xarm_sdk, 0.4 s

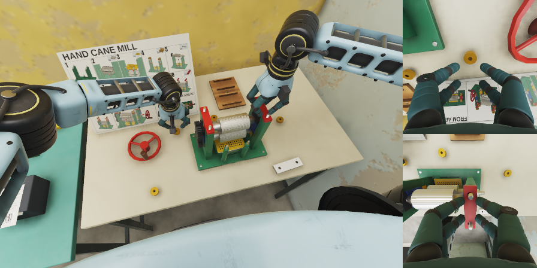R 409 -272 210, 1 0 -100, 1 -100 0, 16, tips 19 -16 131, 19 17 131, -19 17 130, -19 -16 130. L 527 -13 51, 17 -2 -99, 13 99 0, 35, tips 18 25 131, 19 -26 131, -19 -25 131, -19 26 131. Base. Camera 119 -17 649, 48 -12 -87, -23 -97 0
right.set_servo_cartesian([409.4, -271.6, 209.9, 180.0, -0.7, 0.3])
right.set_gripper_position(123)
right.move_thumb(19.0, -15.5, 130.5)
right.move_index(18.6, 16.8, 130.7)
right.move_middle(-18.6, 16.5, 130.5)
right.move_ring(-18.6, -15.9, 130.4)
left.set_servo_cartesian([526.9, -13.0, 50.7, 179.9, 9.8, 172.3])
left.set_gripper_position(263)
left.move_thumb(18.4, 25.2, 131.0)
left.move_index(18.6, -25.5, 131.2)
left.move_middle(-18.6, -25.3, 131.1)
left.move_ring(-18.6, 25.5, 131.1)
base.move(0.0, 0.0, 0.0)

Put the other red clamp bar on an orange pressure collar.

right.set_servo_cartesian([409.8, -271.8, 217.4, 180.0, -0.8, 0.3])
right.set_gripper_position(195)
right.move_thumb(19.0, -21.4, 130.9)
right.move_index(18.6, 22.1, 130.9)
right.move_middle(-18.6, 22.6, 130.6)
right.move_ring(-18.6, -22.0, 130.5)
left.set_servo_cartesian([526.0, -12.1, 21.3, 179.8, 9.7, 173.7])
left.set_gripper_position(188)
left.move_thumb(18.4, 20.2, 131.0)
left.move_index(18.6, -20.5, 131.2)
left.move_middle(-18.6, -20.3, 131.1)
left.move_ring(-18.6, 20.5, 131.1)
